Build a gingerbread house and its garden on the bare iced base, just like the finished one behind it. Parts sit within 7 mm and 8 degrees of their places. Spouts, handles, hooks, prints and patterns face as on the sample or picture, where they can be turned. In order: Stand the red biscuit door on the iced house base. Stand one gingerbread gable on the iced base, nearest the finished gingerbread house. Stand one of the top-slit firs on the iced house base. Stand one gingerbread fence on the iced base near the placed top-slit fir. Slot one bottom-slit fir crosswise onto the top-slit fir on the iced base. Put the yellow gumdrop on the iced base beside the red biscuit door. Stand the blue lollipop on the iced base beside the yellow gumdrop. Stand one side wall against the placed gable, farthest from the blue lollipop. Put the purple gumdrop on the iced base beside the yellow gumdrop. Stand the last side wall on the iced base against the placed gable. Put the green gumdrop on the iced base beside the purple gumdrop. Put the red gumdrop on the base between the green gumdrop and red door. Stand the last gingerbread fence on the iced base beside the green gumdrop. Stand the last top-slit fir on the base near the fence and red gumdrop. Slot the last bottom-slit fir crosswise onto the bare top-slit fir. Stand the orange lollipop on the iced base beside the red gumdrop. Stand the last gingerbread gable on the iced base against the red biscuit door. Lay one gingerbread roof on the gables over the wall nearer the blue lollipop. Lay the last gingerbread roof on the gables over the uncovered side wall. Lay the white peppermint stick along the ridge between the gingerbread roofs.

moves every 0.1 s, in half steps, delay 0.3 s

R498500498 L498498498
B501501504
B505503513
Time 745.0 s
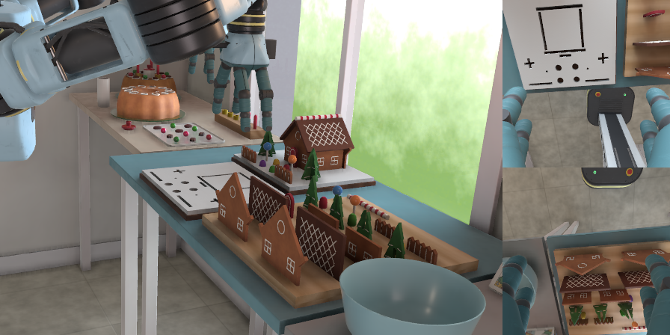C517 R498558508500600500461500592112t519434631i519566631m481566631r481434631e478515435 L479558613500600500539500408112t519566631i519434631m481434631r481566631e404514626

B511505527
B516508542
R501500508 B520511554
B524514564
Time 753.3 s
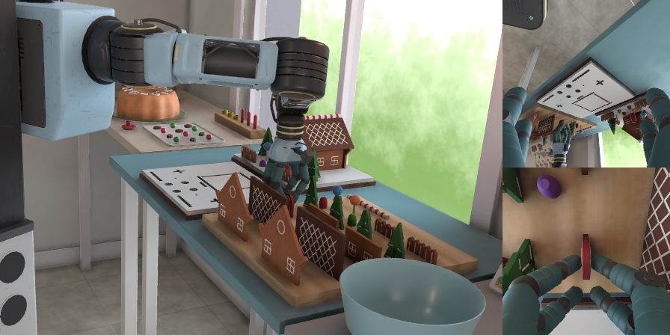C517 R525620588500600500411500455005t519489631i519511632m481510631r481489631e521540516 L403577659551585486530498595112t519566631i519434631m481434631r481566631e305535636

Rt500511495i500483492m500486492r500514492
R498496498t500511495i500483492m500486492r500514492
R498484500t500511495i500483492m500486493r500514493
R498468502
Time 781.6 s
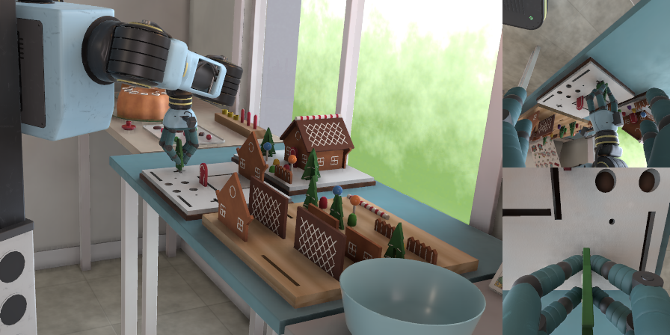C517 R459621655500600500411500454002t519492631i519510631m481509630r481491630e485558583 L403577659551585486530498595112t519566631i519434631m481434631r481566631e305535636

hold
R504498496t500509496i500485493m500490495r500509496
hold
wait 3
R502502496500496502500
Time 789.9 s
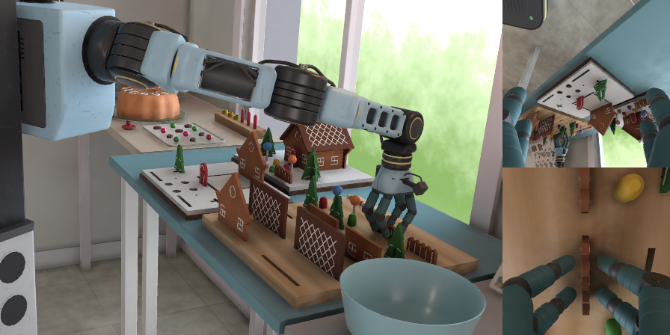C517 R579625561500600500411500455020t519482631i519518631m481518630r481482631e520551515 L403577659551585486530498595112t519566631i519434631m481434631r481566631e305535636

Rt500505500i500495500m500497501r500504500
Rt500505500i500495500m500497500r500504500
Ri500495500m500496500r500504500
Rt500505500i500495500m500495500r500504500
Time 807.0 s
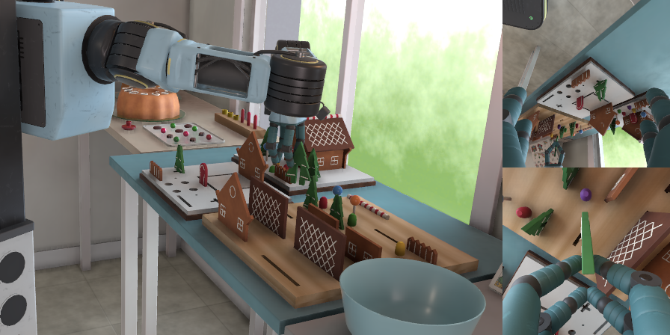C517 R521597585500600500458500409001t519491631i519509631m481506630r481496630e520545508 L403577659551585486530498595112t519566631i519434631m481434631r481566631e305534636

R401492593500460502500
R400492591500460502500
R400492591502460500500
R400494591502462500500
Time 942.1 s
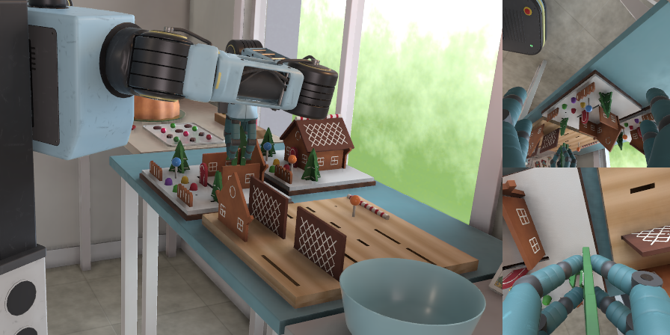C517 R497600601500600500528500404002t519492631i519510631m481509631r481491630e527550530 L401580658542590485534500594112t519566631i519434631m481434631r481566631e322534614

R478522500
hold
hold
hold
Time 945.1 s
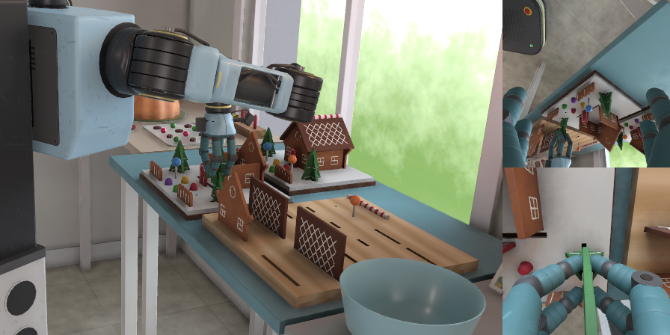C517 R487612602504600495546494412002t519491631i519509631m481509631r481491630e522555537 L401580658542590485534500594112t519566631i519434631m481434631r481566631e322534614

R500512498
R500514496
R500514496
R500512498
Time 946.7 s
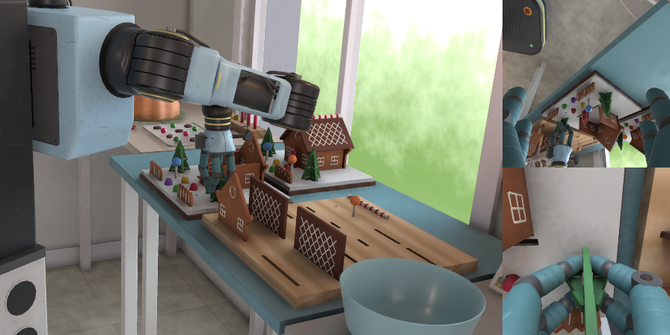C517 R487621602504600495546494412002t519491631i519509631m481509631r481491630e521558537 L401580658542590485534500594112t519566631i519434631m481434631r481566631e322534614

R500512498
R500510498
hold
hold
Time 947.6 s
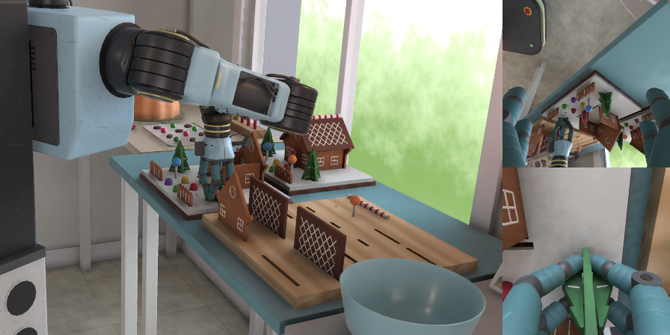C517 R487625602504600495546494412002t519491631i519509631m481509631r481491630e520560537 L401580658542590485534500594112t519566631i519434631m481434631r481566631e322534614

Rt500495500i500505500m500505500r500495500
Rt500483499i500516499m500516500r500483500
Rt500486499i500514499m500513500r500487500
Rt500490499i500510499
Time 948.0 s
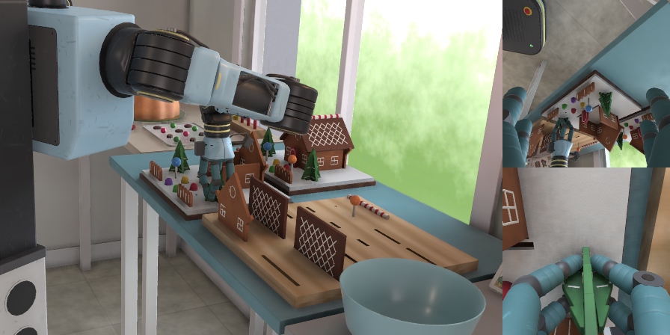C517 R487625602504600495546494412006t519489632i519512632m481512631r481489631e520560537 L401580658542590485534500594112t519566631i519434631m481434631r481566631e322534614

Ri500504500
Ri500501500
R502496496
R502476496
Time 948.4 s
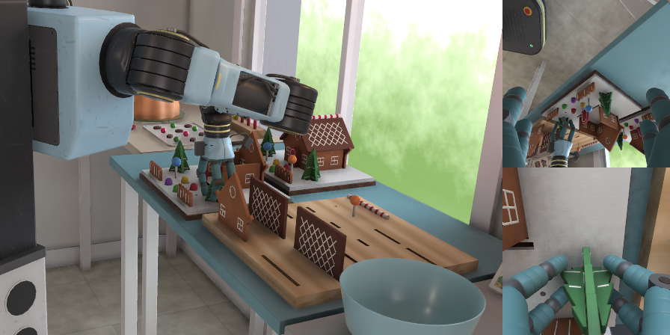C517 R487625602504600495546494412034t519475631i519525631m481524631r481476631e520560537 L401580658542590485534500594112t519566631i519434631m481434631r481566631e322534614

R502448498
R502412498
R506390498
R524380492500502500500
R547388489500504500500
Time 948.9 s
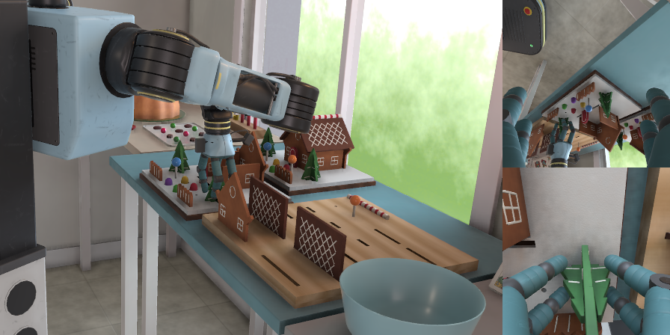C517 R487622602504600495546494412034t519475631i519525631m481525631r481475631e521559537 L401580658542590485534500594112t519566631i519434631m481434631r481566631e322534614

R579418482500512500500
R607452478500522502500
R624484473502528502500
R630504472502530502500
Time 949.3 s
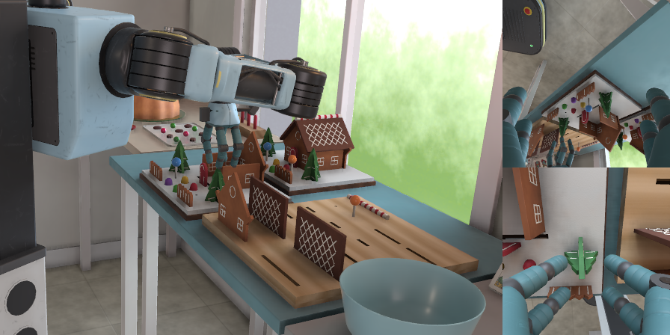C517 R490603601504600496546495411034t519475631i519525631m481525631r481475631e524551535 L401580658542590485534500594112t519566631i519434631m481434631r481566631e322534614

R630514472502530500500
R630516472502530500500
R630516472504530500500
R630518472504530500500
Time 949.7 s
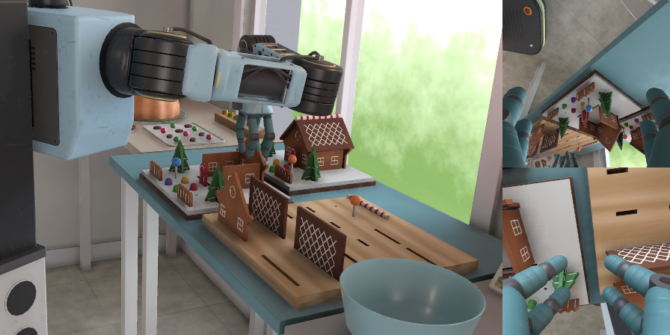C517 R509597597502600497533496406034t519475631i519525631m481525631r481475631e529548526 L402580658542590485534500594112t519566631i519434631m481434631r481566631e322534614

R630518472504530500500
R628520473504530500500
R625528475504528500500
R615540476502524500500
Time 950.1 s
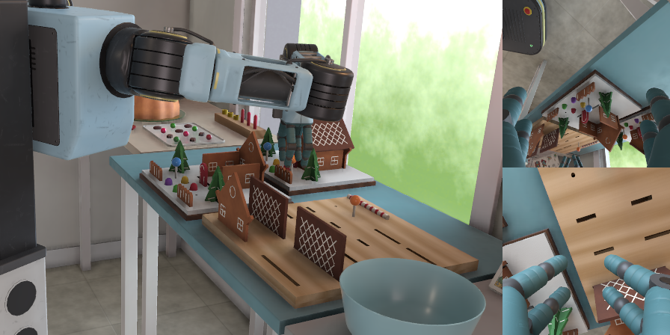C517 R529600594501600498518498402034t519475631i519525631m481525631r481475631e532548518 L401580658542590485534500594112t519566631i519434631m481434631r481566631e322534614

R585550482
R551554488
R522540494
hold
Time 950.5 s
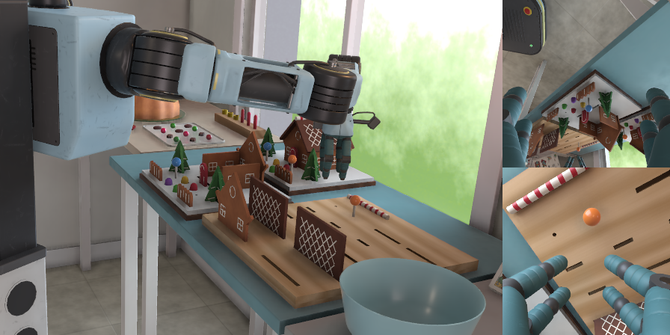C517 R554605589499600500498500400034t519475631i519525631m481525631r481475631e533549516 L402580658542590485534499594112t519566631i519434631m481434631r481566631e322534614

R500504498502500498500
hold
hold
R498514500
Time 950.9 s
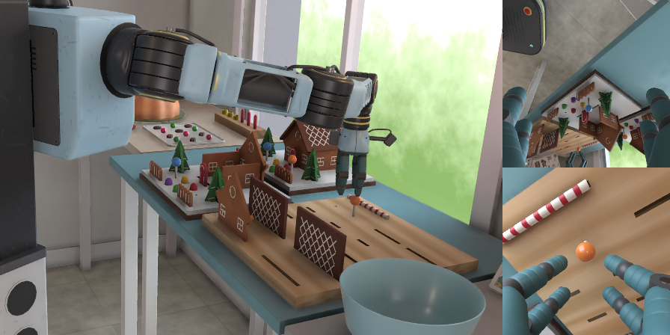C517 R561612588499600499496499400034t519475631i519525631m481525631r481475631e532551517 L402580658542590485534500594112t519566631i519434631m481434631r481566631e322534614

R498530500
R498538498
R500534498
R500520496
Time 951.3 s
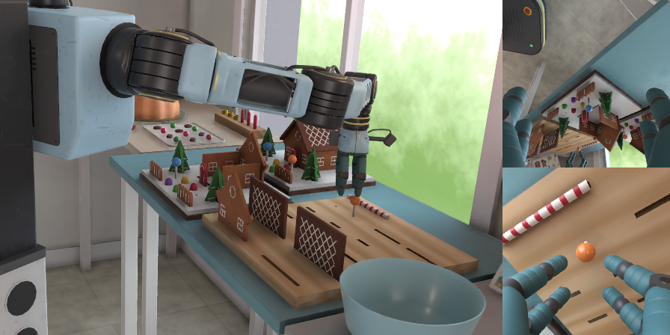C517 R561613588500600500496500400034t519475631i519525631m481525631r481475631e532552517 L402580658542590485534500594112t519566631i519434631m481434631r481566631e322534614

hold
hold
hold
Rt500504500i500495500m500495500r500504500
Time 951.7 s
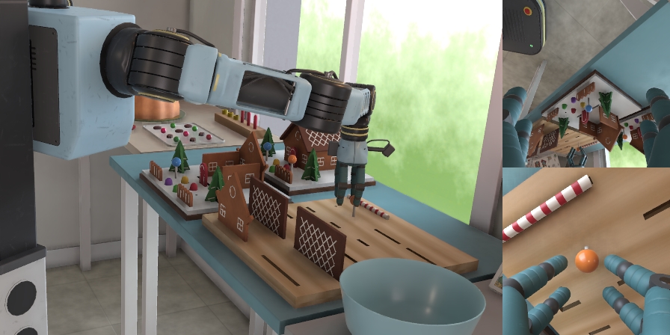C517 R561619588500600500496500400034t519475631i519525631m481525631r481475631e531554518 L402580658542590485534500594112t519566631i519434631m481434631r481566631e322534614

hold
Rt500504500m500495500r500504500
Rt500504500i500495500m500495500r500504500
Rt500504500i500495500m500495500r500504500
Rt500504500i500495500m500495500r500504500
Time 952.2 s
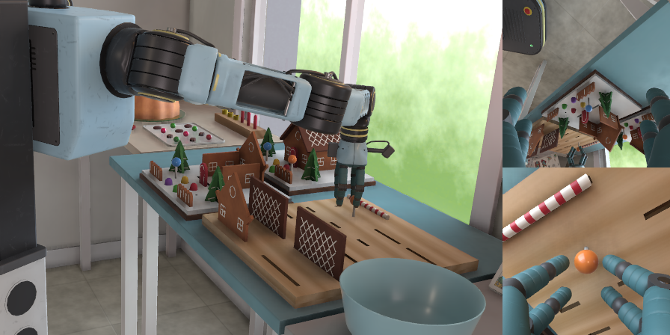C517 R560619588500600500496500400029t519477631i519522631m481522631r481477631e531554517 L402580658542590485534500594112t519566631i519434631m481434631r481566631e322534614

Rt500504500i500495500m500495500r500504500
Rt500499500i500501500m500495500r500504500
Ri500501500m500495500r500504500
Rm500495500r500504500
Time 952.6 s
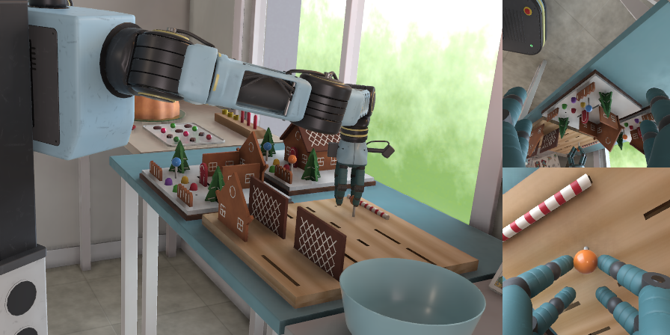C517 R560619588500600500496500400020t519481631i519518631m481517631r481482631e531554517 L402580658542590485534500594112t519566631i519434631m481434631r481566631e322534614

Rm500495500r500504500
Rm500495500r500504500
Rm500495500r500499500
Ri500499500m500497500r500499500
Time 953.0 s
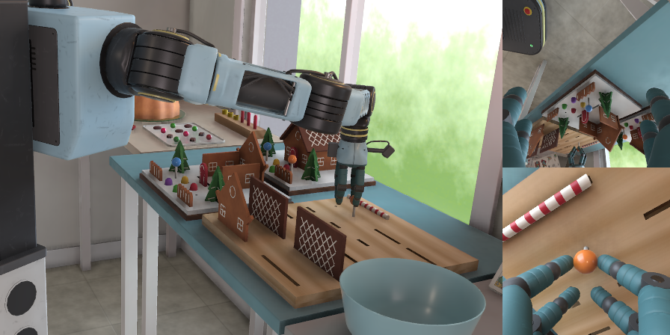C517 R560619588500600500496500400021t519481631i519518631m481512631r481486631e531554517 L402580658542590485534500594112t519566631i519434631m481434631r481566631e322534614

Rt500503499i500493498m500496498r500504498
Rt500504500i500495500m500498500r500504500
Ri500497500
Rt500499500i500501500r500503501
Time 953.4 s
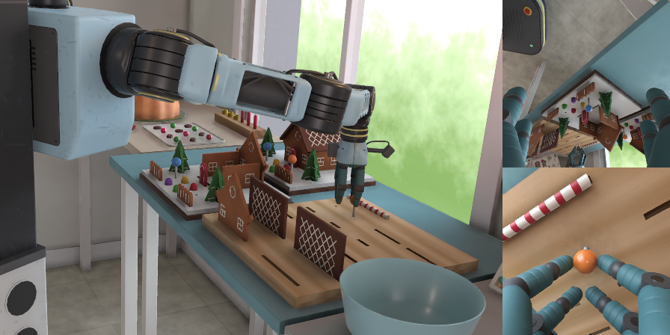C517 R560619588500600500496500400021t519480631i519518631m481506631r481488631e531554517 L402580658542590485534500594112t519566631i519434631m481434631r481566631e322534614

Rr500504500
R500500498r500505500
Rt500502500i500496499m500497499r500502499
Rt500506499i500491497m500492496r500506497
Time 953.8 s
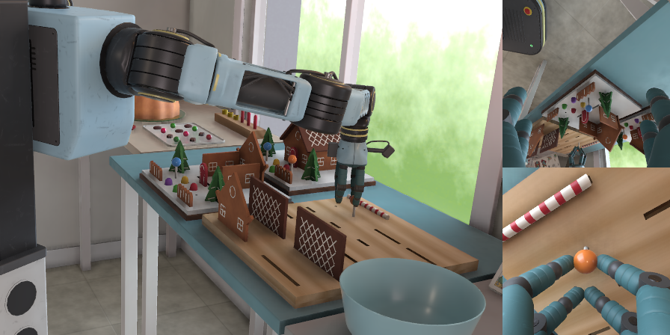C517 R560619588500600500496500400019t519482631i519517632m481505631r481491631e531554517 L402580658542590485534500594112t519566631i519434631m481434631r481566631e322534614

Rt500509497i500486495m500487493r500511494
Rt500509497i500486495m500486493r500512494
R500496498r500512494
R500482498
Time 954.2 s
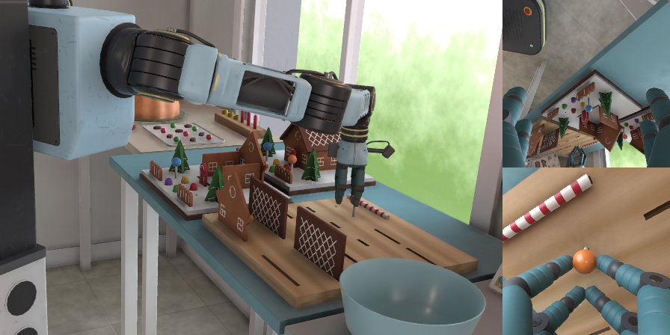C517 R561619588500600500496500400018t519481631i519516631m481505631r481492631e531554517 L402580658542590485534500594112t519566631i519434631m481434631r481566631e322534614

R498464498
R494438500
R486418501500502500500
R461406509500508500500
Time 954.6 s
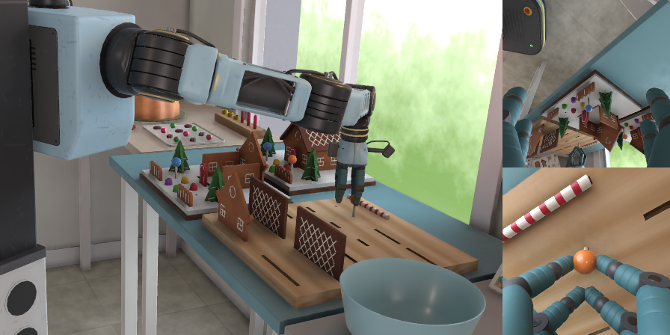C517 R561619588500600500496500400016t519483630i519515631m481504631r481493631e531554517 L402580658542590485534500594112t519566631i519434631m481434631r481566631e322534614

R433408517500518500500
R406430527500530500500
R388456532500538500500e497484516
R376476535500544502500e494492527
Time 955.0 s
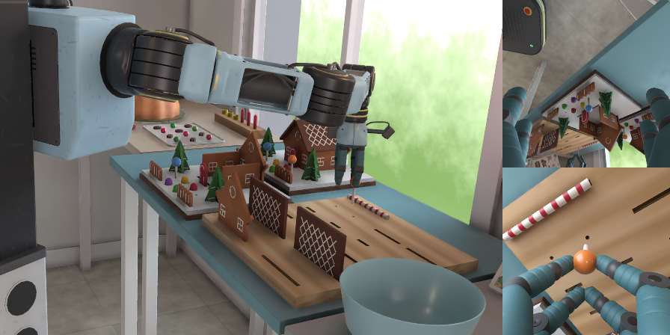C517 R558606589500600500494500400016t519483630i519515631m481504631r481493631e533549516 L402580658542590485534500594112t519566631i519434631m481434631r481566631e322534614

R372488535498546502500e489500535
R370492536498548502500
R370494536500548502500
R370494536500548502500
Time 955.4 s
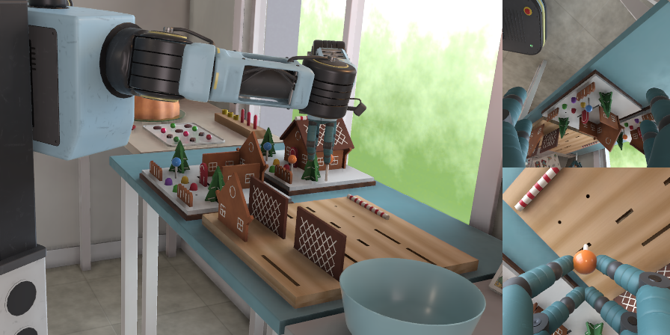C517 R541597594501600501475501403016t519483630i519515631m481504631r481493631e533546517 L402580658542590485534500594112t519566631i519434631m481434631r481566631e322534614

R370494536500546502500
R372494535500546502500
R372494535500546500500
R372496533500548500500
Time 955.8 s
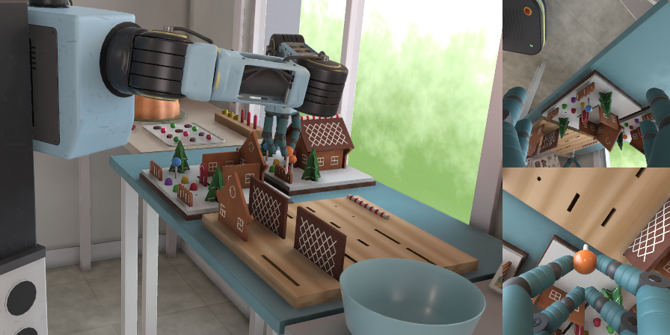C517 R519596600501600500448500414016t519483630i519515631m481504631r481493631e530548525 L402580658542590485534500594112t519566631i519434631m481434631r481566631e322534614

R374498533502548502500
R378514533502546502500
R386534530502542502500
R410566525500530500500
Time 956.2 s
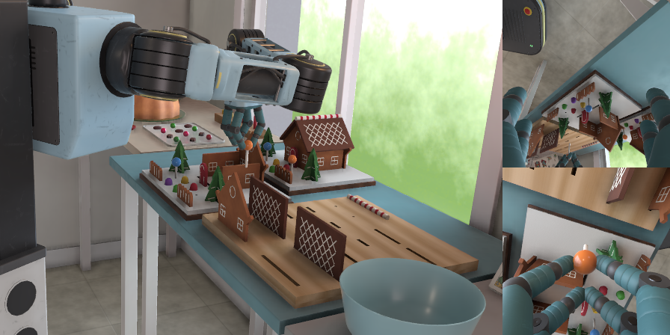C517 R497595607501600499427500432016t519483630i519515631m481504631r481493631e524549536 L401580658542590485534500594112t519566631i519434631m481434631r481566631e322534614

R435590517
R466590506
R486574501
R498544496502500502500
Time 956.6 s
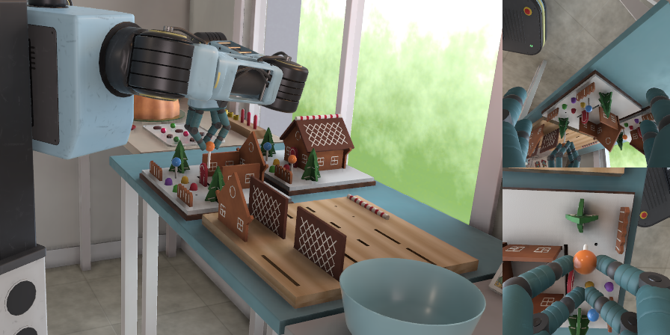C517 R477600613501600500412500452016t519483630i519515631m481504631r481493631e514552546 L401580658542590485534500594112t519566631i519434631m481434631r481566631e322534614

hold
hold
hold
hold
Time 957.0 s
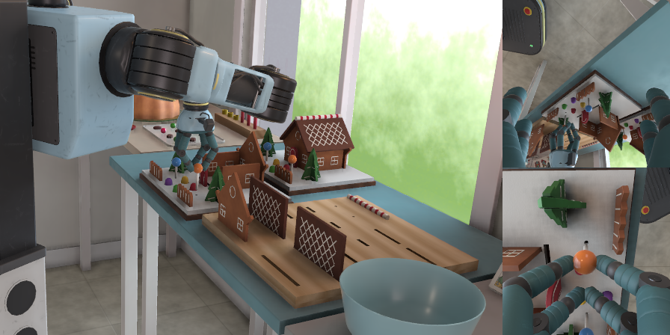C517 R472613614501600499411500454016t519483630i519515631m481504631r481493631e511558548 L402580658542590485534500594112t519566631i519434631m481434631r481566631e322534614

hold
hold
R504498496
hold
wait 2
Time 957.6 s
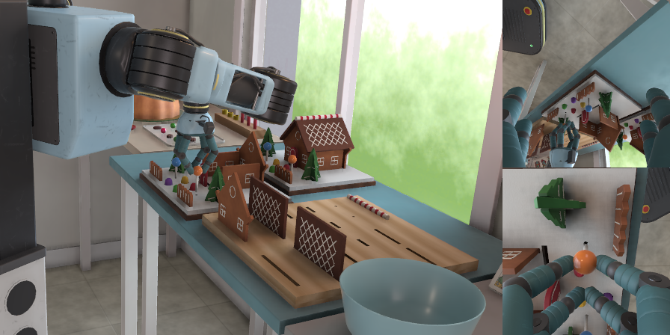C517 R472614614500600500411500454016t519483630i519515631m481504631r481493631e511558548 L401580658542590485534500594112t519566631i519434631m481434631r481566631e322534614

R500500498
R500502498500500498500
R498504496
R498506496
R498508496502500498500
R500508498
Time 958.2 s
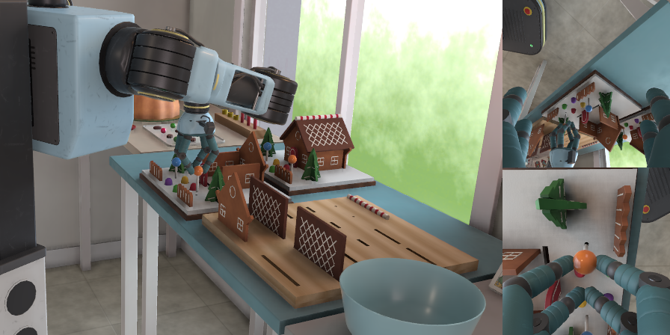C517 R473614614500600500411500454016t519483630i519515631m481504631r481493631e511558548 L401580658542590485534500594112t519566631i519434631m481434631r481566631e322534614

R500510498
R500510496
R500510496
R502510496
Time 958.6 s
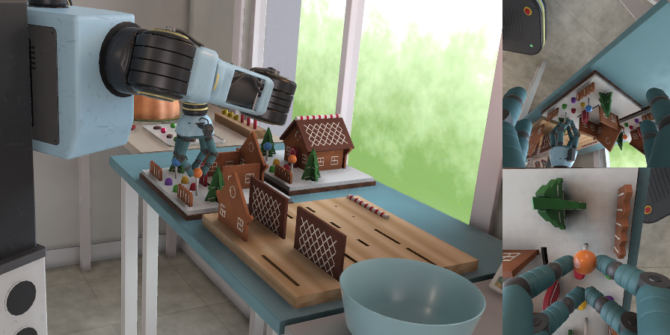C517 R472615614502600500411502454016t519483630i519515631m481504631r481493631e511558548 L401580658542590485534500594112t519566631i519434631m481434631r481566631e322534614

R502510498
hold
hold
hold
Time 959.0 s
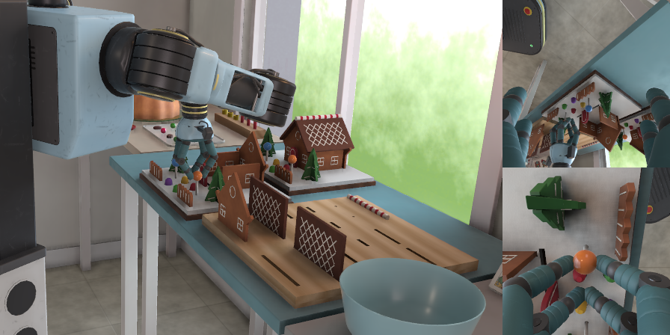C517 R472617614502600500411502454016t519483630i519515631m481504631r481493631e510559548 L401580658542590485534500594112t519566631i519434631m481434631r481566631e322534614

hold
Rt500504499i500493498m500494497r500506497
Rt500501500i500499500m500499500r500499500
Rt500498500i500502500m500502500r500498500
Rt500496500i500504500m500504500r500496500
Rt500491500i500508500m500514500r500487500
Rt500491500i500508500m500517500r500487500
Rt500497500i500504500
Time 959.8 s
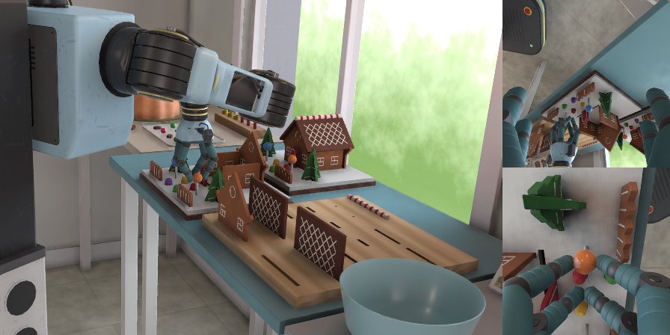C517 R472618614502600500411502454019t519482631i519517631m481505631r481491631e510559548 L401580658542590485534500594112t519566631i519434631m481434631r481566631e322534614

Rt500502500
R502484494t500504500
R503456490
R512428473
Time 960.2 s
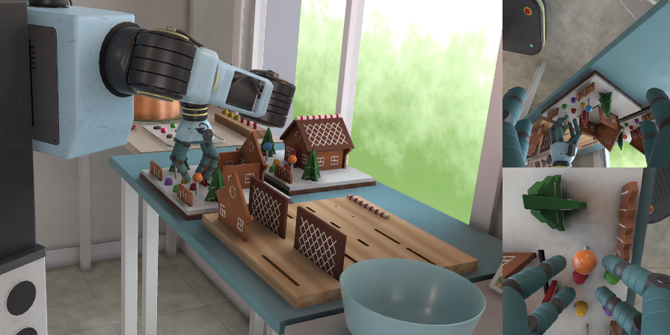C517 R472618614502600500411502454034t519473631i519524631m481519631r481479631e510560548 L401580658542590485534500594112t519566631i519434631m481434631r481566631e322534614

R522412446
R536416419
R547430396498500502500
R554446382
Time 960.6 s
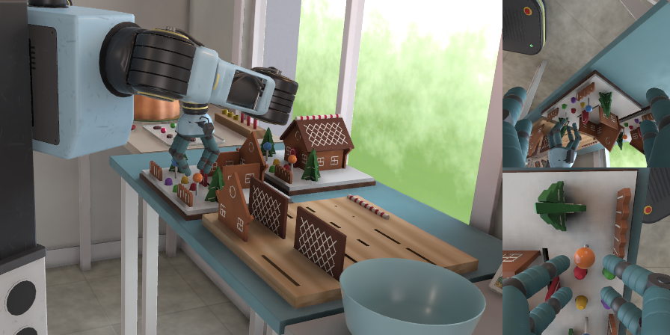C517 R473613613502600501411502454030t519477631i519524631m481523631r481477631e512557547 L401580658542590485534500594112t519566631i519434631m481434631r481566631e322534614

R557460376
R557464374
R557466374
R557468372496502502500
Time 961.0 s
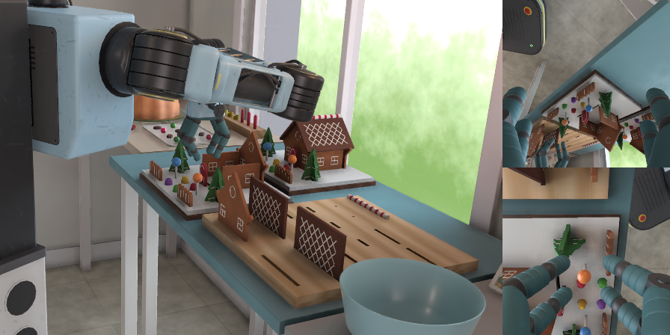C517 R480600597501600501411502454030t519477631i519524631m481523631r481477631e523553535 L401580658542590485534500594112t519566631i519434631m481434631r481566631e322534614

R557472372
R552484386
R540502411
R526514442
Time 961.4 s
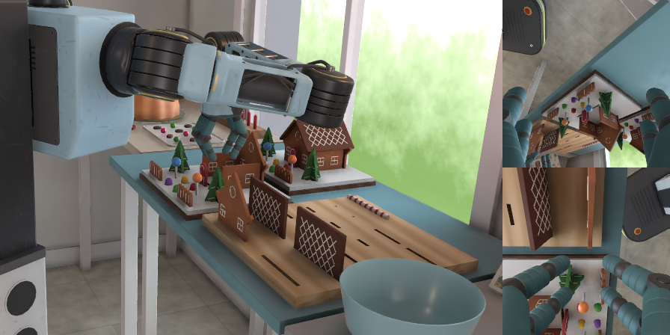C517 R489594576501600501411501454030t519477631i519524631m481523631r481477631e533550514 L401580658542590485534500594112t519566631i519434631m481434631r481566631e322534614

hold
R503506488
hold
hold
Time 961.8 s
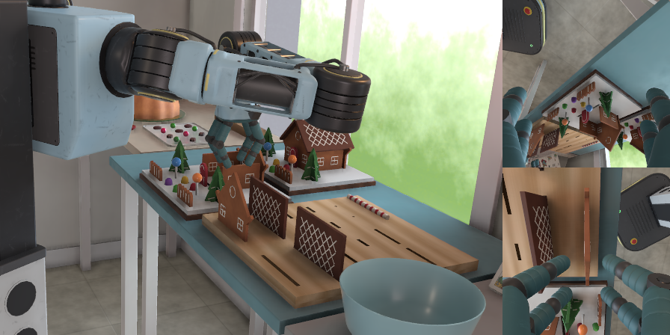C517 R497593560500600501411500455030t519477631i519524631m481523631r481477631e535547494 L402580658542590485534499594112t519566631i519434631m481434631r481566631e322534614

hold
hold
R502518496t500504500i500494500m500495500r500505500
R502536496
R502556496t500504500i500495500r500504500
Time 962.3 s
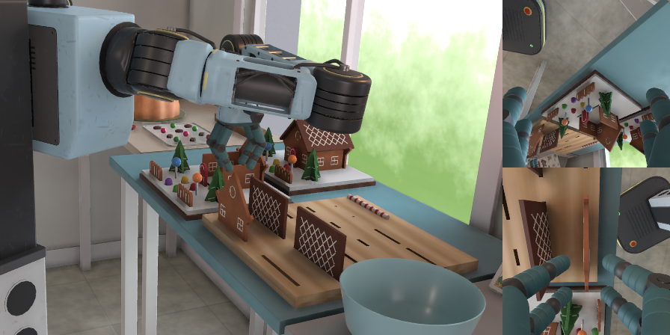C517 R497594559500600500411500455030t519477631i519524631m481523631r481477631e535547493 L402580658542590485534500594112t519566631i519434631m481434631r481566631e322534614

R500564498i500495499m500496499r500504499
R500556498t500499500i500499500m500499500r500501500
R500542498t500501500
R498522496i500501500
